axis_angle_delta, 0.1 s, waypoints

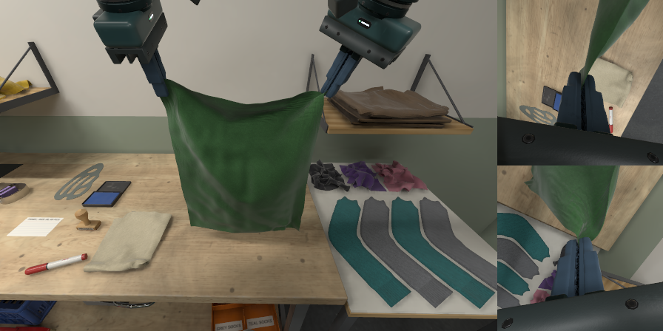R 491 -146 1111, 37 18 -91, 61 69 39, 2. L 489 153 1112, 37 0 -93, -93 1 -37, 2. Base. Head 0 34. Camera 118 0 1200, 83 0 -56, 0 -100 0

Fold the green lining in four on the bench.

right position: 1.5 0.0 0.0; rotation: -0.18 -0.18 0.97 7.2; gripper: 0.0
left position: 1.5 0.0 0.0; rotation: 0.00 -0.18 -0.98 0.9; gripper: 0.0
base: 0.0 0.0 0.0
